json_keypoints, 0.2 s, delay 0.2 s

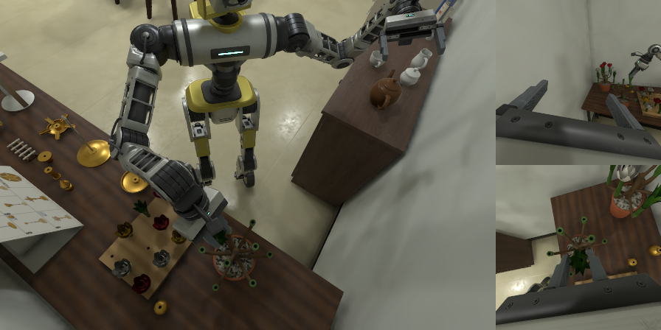R 596 -138 329, 36 33 -87, 66 -75 -1, 33. L 319 421 559, 91 -41 -10, -42 -83 -36, 110. Base. Camera 733 -157 918, -45 20 -87, 26 96 8
{"right": {"points": [552.8, -177.6, 433.5, 578.8, -117.9, 329.3, 614.1, -157.7, 328.9]}, "left": {"points": [210.6, 469.9, 571.1, 292.3, 366.4, 535.7, 346.5, 474.9, 582.7]}, "base": [0.0, 0.0, 0.000]}

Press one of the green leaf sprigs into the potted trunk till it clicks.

{"right": {"points": [617.0, -110.4, 437.0, 645.6, -52.7, 333.0, 677.1, -88.2, 332.8]}, "left": {"points": [210.5, 470.3, 571.0, 292.1, 366.7, 535.7, 346.4, 475.2, 582.6]}, "base": [-0.1, 0.0, 0.000]}
